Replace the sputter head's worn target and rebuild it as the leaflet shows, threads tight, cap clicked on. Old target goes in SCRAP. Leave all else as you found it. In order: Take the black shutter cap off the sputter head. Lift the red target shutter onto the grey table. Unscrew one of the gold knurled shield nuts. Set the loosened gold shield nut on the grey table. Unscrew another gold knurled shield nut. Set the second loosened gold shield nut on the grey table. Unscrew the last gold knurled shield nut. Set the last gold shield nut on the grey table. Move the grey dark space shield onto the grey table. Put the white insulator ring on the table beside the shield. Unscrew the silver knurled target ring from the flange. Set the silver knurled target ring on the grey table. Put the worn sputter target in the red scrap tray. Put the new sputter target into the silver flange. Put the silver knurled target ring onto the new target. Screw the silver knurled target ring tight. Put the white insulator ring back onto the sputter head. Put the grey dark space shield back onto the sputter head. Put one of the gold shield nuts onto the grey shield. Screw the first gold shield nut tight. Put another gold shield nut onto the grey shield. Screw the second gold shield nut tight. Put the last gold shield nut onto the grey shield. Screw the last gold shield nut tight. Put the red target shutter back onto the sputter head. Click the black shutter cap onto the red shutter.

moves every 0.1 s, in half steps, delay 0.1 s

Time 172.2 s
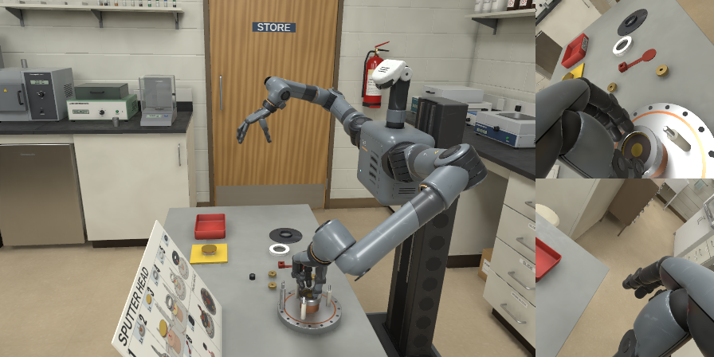C519 R489598653500600501401500489096t517487622i529606623m506607625r482607621e576565718 L531651473499600500527500404031t517477624i526430624m506430625r487460567e611569472

L499502502499610498500
L499500502496612499500
L501502502496612499500
L501502502496610499500
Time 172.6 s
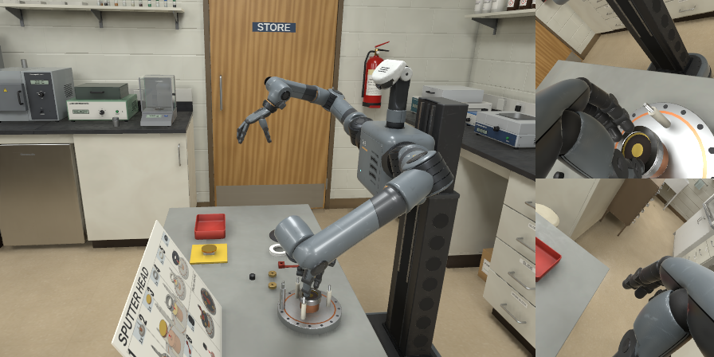C519 R489598653500600501401500489096t517487622i529606623m506607625r482607621e576565718 L531651473499600501447500415031t517477624i526430624m506430625r487460567e593572473

L500502500496610499500e461490514
L500502500496612499500
L500500500496612499500
L501500498496610501500
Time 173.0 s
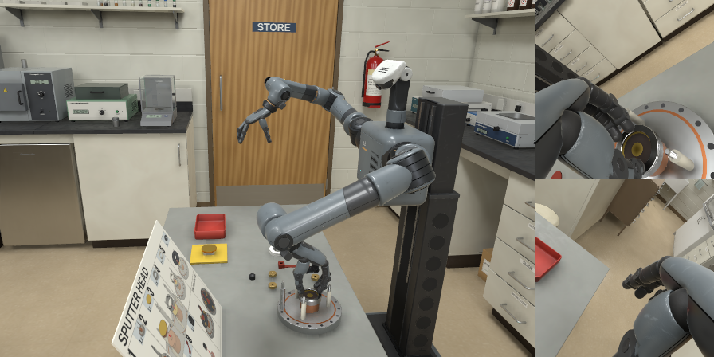C519 R489598653500600501401500489096t517487622i529606623m506607625r482607621e576565718 L530651473500600501400500493031t517477624i526430624m506430625r487460567e585570476

L501502496496610501500
L503502497496612501500
L501500498498612501500e550478493
L501500498498610501500
